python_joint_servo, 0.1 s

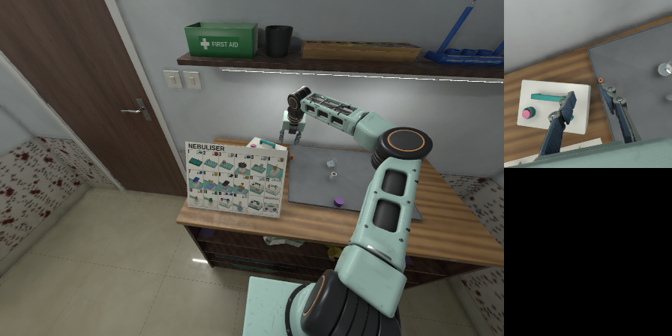R joints 32 72 82 75 -86 72 48, 726 51 162, 36 -1 -93, -6 -100 -1, 58. Torso joints 392. Base. Camera 0 146 689, 69 9 -72, 13 -99 0
arm.servo_j([0.555, 1.262, 1.426, 1.306, -1.495, 1.252, 0.829])
arm.gripper.move(0.058)
torso.move(0.392)
base.move(0.000, 0.000, 0.000)

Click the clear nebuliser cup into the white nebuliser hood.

arm.servo_j([0.622, 1.273, 1.425, 1.280, -1.482, 1.273, 0.800])
arm.gripper.move(0.064)
